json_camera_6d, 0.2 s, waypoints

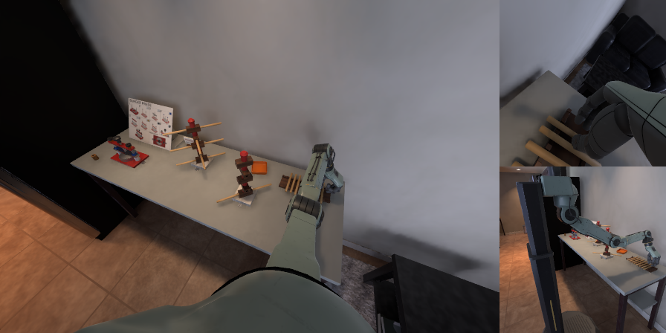R 417 116 918, -13 65 75, 91 38 -17, 18, tips 19 37 148, 31 75 150, 8 75 150, -14 48 80. Base. Head 23 46. Camera 798, 0 -70 -72
{"arm": {"position": [0.417, 0.116, 0.918], "rotation": [0.397, -0.658, 0.640, 0.908, 0.382, -0.170], "gripper": 0.018, "thumb": [0.019, 0.037, 0.148], "index": [0.031, 0.075, 0.150], "middle": [0.008, 0.075, 0.150], "ring": [-0.014, 0.048, 0.080]}, "base": [0.000, 0.000, 0.000], "head": [0.401, 0.800]}

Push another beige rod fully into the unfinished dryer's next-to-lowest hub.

{"arm": {"position": [0.418, 0.119, 0.921], "rotation": [0.392, -0.662, 0.640, 0.911, 0.375, -0.170], "gripper": 0.018, "thumb": [0.019, 0.038, 0.148], "index": [0.030, 0.075, 0.150], "middle": [0.008, 0.075, 0.150], "ring": [-0.014, 0.048, 0.079]}, "base": [0.000, 0.000, 0.000], "head": [0.401, 0.800]}
